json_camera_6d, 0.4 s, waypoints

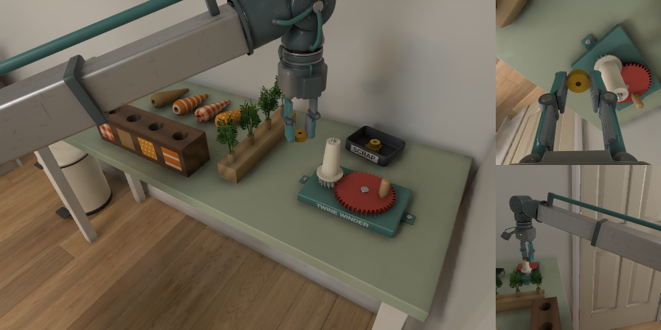R 98 -64 625, 7 77 63, 97 -21 15, 26. Base. Camera 492, -7 -77 -63
{"arm": {"position": [0.098, -0.064, 0.625], "rotation": [-0.250, -0.598, 0.762, 0.966, -0.212, 0.151], "gripper": 0.026}, "base": [0.000, 0.000, 0.000]}

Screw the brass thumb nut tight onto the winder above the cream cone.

{"arm": {"position": [0.126, -0.076, 0.605], "rotation": [-0.931, -0.178, 0.320, 0.359, -0.611, 0.705], "gripper": 0.022}, "base": [0.000, 0.000, 0.000]}
